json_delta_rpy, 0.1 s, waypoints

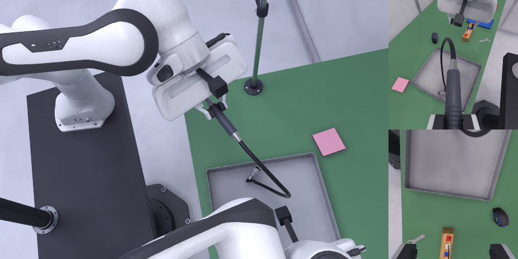R 497 -323 281, 7 7 -100, 100 2 7, 80. L 429 2 409, 23 -68 -70, -95 -32 0, 18. Camera 367 -294 1008, 1 40 -91, 96 -27 -11

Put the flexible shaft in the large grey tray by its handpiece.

{"left": {"position": {"x": -2.7, "y": -9.6, "z": -30.0}, "rotation": {"roll": -0.2, "pitch": -0.2, "yaw": 0.0}, "grip": 0.00}}
